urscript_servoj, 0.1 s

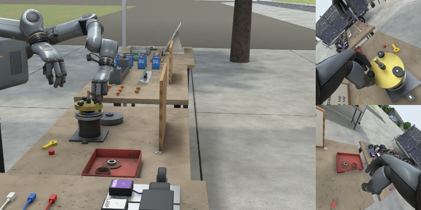R joints 127 84 -116 117 81 -67 79, 604 -264 293, 1 1 -100, 93 -37 0, 33, tips 17 22 123, 26 71 124, 6 71 124, -13 40 67. L joints 100 56 -92 97 121 -43 -22, 597 14 167, 1 0 -100, -29 96 -1, 33, tips 17 -22 124, 26 -72 125, 6 -71 125, -13 -40 66. Torso joints 543. Base. Camera 1490 -1343 591, -40 87 -27, 91 42 1
servoj([2.2096, 1.4692, -2.0203, 2.0357, 1.4099, -1.1728, 1.3735]) # right
rq_move(167) # right
set_thumb([0.017, 0.022, 0.123]) # right
set_index([0.026, 0.071, 0.124]) # right
set_middle([0.006, 0.071, 0.124]) # right
set_ring([-0.013, 0.040, 0.067]) # right
servoj([1.7406, 0.9772, -1.6034, 1.6974, 2.1045, -0.7513, -0.3918]) # left
rq_move(168) # left
set_thumb([0.017, -0.022, 0.124]) # left
set_index([0.026, -0.072, 0.125]) # left
set_middle([0.006, -0.071, 0.125]) # left
set_ring([-0.013, -0.040, 0.066]) # left
set_torso([0.543])
set_base([0.000, 0.000, 0.0000])

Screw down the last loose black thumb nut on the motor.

servoj([2.2074, 1.4677, -2.0209, 2.0321, 1.4106, -1.1702, 1.3715]) # right
rq_move(168) # right
set_middle([0.006, 0.071, 0.125]) # right
servoj([1.7255, 0.9331, -1.5849, 1.6303, 2.1098, -0.7714, -0.4129]) # left
rq_move(169) # left
set_thumb([0.017, -0.023, 0.124]) # left
set_middle([0.006, -0.072, 0.125]) # left
set_base([0.000, 0.000, 0.0006])
